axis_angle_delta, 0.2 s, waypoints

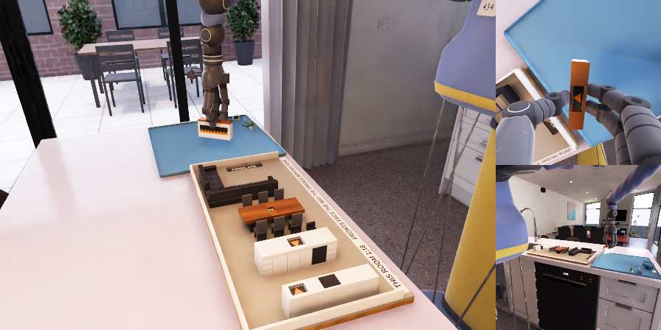R 781 -416 129, 4 1 -100, -57 -82 -3, 19, tips 0 -22 176, 15 20 178, -15 19 178. Base. Camera 992 678 515, -25 -86 -45, -96 29 -3

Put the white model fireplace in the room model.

position: -1.4 4.0 0.1; rotation: 0.09 -0.02 1.00 9.3; gripper: 0.5; thumb: 0.0 1.7 -0.7; index: 0.0 -1.3 -0.5; middle: 0.0 -1.3 -0.5
base: 0.0 0.0 0.0
